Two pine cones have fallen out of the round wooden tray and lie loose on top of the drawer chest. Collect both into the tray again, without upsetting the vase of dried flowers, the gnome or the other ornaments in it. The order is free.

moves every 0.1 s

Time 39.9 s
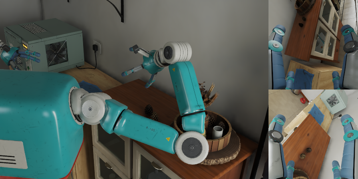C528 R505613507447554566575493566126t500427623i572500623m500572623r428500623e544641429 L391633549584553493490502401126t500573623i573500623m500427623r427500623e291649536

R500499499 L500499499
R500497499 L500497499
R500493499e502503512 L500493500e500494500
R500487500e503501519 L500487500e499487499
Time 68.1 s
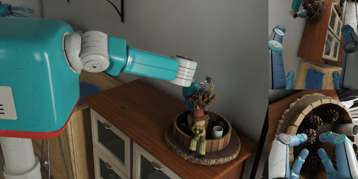C528 R571674534539583459444486419034t500475622i524500623m500522623r476500623e540607487 L391588549584553492490502401126t500573623i573500623m500427623r427500623e290602535

Ri501500500
hold
R499498499t500499501m500499500
R496495502t500502499i495500498m500494498r506500498
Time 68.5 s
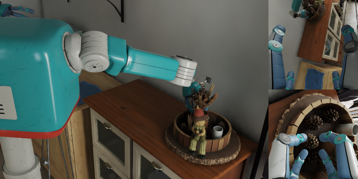C528 R571674534539583459444486419037t500475623i525500623m500525623r475500623e540607487 L391588549584553492490502401126t500573623i573500623m500427623r427500623e290602535

R493490507t500500501i500500501m500499500r501500500
R487486515t500504499i495500499m500495498r506500498
R482484522502500501500t500504499i494500498m500494498r506500498
R476483530505500504500t500497500i502500500m500502500r498500500
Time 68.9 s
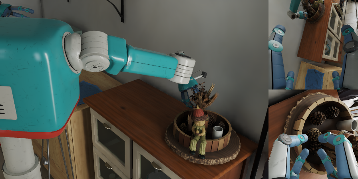C528 R566669540538583460444487418029t500477622i521500622m500520621r480500621e539606491 L391588549584553492490502401126t500573623i573500623m500427623r427500623e290602535

R472484534506500506500t500481502i519500502m500519503r480500503
R471488535507500507500t500472501i531500502m500531502r469500502
R473492533508500508500t500475500i528500501m500529501r472500501
R478495526507500506500r482500499
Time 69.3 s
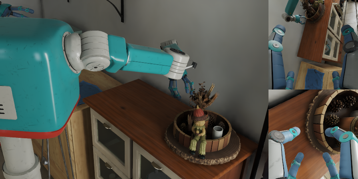C528 R553664556529591469445490417075t500454624i544500624m500543624r457500624e535605500 L391588549584553492490502401126t500573623i573500623m500427623r427500623e290602535

R485497517505500504500i508500499m500509499
R493498508
R498498502501500501500
hold
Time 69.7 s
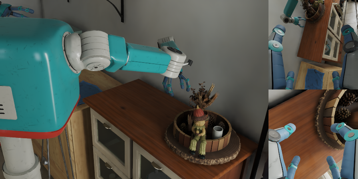C528 R549663561526593473445491417090t500448623i551500623m500552623r449500623e533605502 L391588549584553492490502401126t500573623i573500623m500427623r427500623e290602535

hold
R500499499
hold
hold
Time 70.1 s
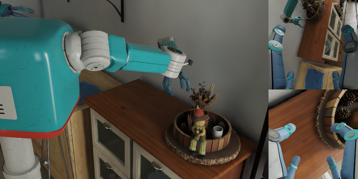C528 R549663561526593474445491417090t500448623i552500623m500552623r449500623e533605502 L391588549584553492490502401126t500573623i573500623m500427623r427500623e290602535

hold
hold
hold
hold
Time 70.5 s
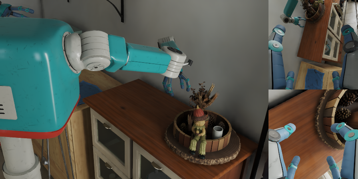C528 R549663561526593473445491417090t500448623i552500623m500552623r449500623e533605502 L391588549584553492490502401126t500573623i573500623m500427623r427500623e290602535

done
